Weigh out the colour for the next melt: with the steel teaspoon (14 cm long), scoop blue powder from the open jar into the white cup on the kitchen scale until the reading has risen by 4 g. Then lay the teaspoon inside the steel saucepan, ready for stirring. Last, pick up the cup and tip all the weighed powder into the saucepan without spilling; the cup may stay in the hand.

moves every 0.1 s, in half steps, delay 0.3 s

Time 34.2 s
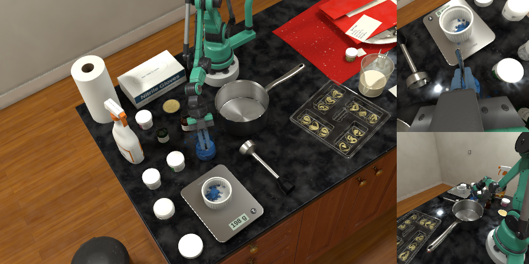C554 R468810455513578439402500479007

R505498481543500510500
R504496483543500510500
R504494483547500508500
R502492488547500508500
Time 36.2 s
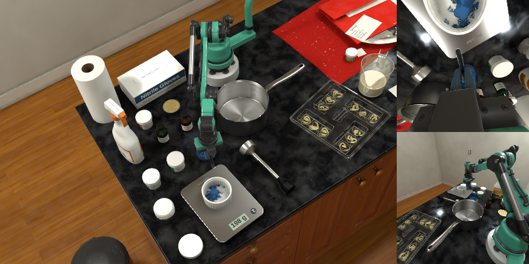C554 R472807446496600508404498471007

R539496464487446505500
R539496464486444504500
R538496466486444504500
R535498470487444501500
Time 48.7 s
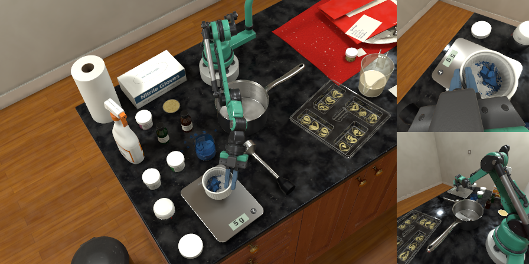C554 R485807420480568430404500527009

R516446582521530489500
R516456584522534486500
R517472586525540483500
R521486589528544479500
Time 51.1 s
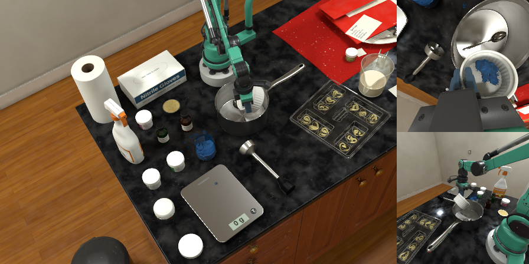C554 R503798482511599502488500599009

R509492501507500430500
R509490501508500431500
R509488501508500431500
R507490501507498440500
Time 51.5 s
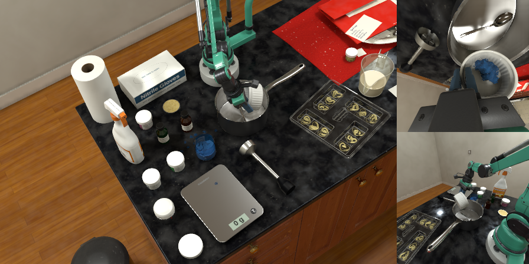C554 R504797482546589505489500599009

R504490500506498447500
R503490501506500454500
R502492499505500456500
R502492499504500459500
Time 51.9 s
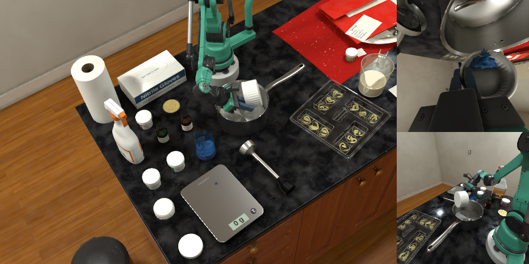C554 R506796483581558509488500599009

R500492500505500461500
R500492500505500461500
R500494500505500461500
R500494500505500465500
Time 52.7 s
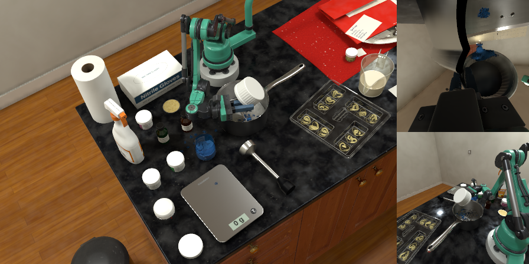C554 R506792483599503512488500599009

R500500500498500516500
R502500499496500536500
R502498499496500556500
R498498501493500570500
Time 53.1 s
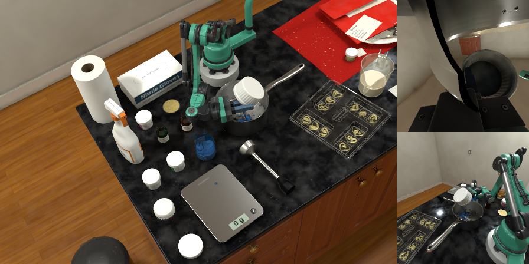C554 R506792483599497512488500599009

R496500500492500579500
R494500501492500579500
R494498501491500580500
R491496499491500582500
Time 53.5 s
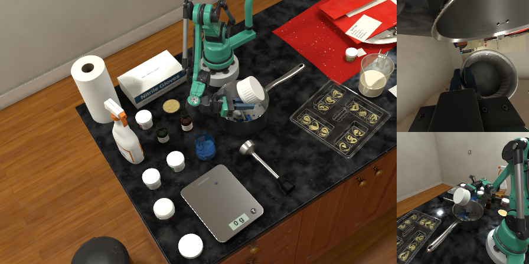C554 R506792482594533511488500599009

R489494500491500582500
R487492499491500582500
R485490500491500582500
R484490498492502579500
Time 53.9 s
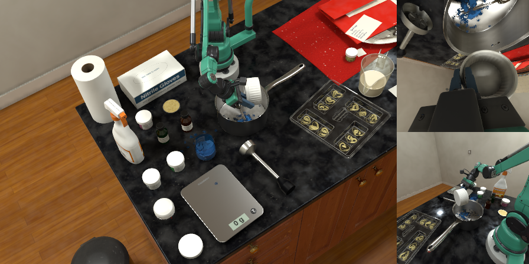C554 R505792482560580507488500599009

R486488497491502582500
R486486497492500577500
R486484497492500573500
R488488498493500555500
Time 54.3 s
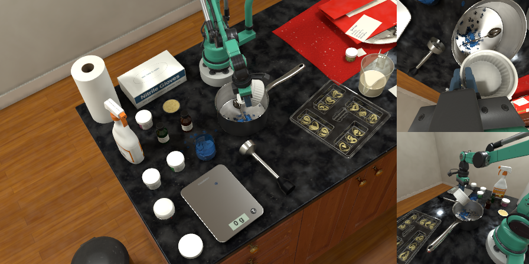C554 R502790482506600501488500599009

R496492500496500536500
R497494499499500518500
R500498500501500506500
hold
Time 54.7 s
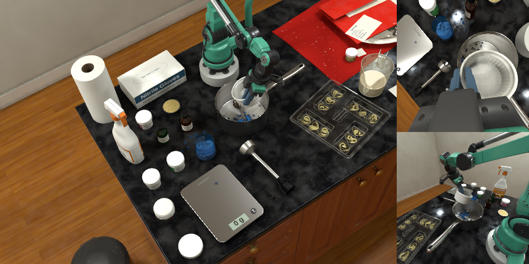C554 R500788482458591495488500599009

hold
hold
hold
hold
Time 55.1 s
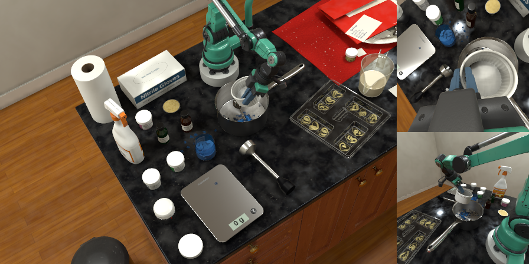C554 R500787482450587494488500599009

hold
hold
R500498500
hold
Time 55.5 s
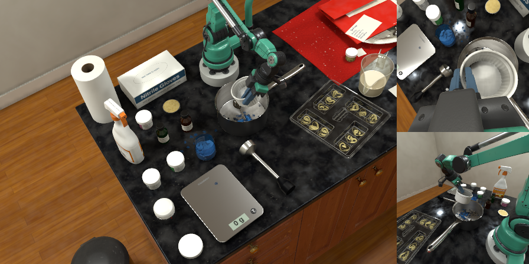C554 R500787482451587494488500599009

hold
hold
hold
hold
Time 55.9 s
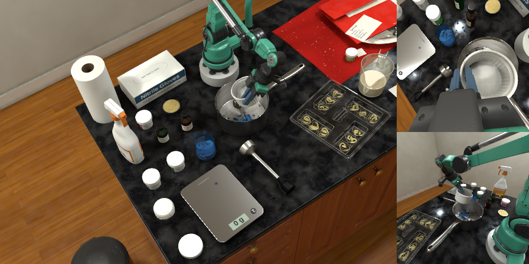C554 R500787482451587494488500599009

done
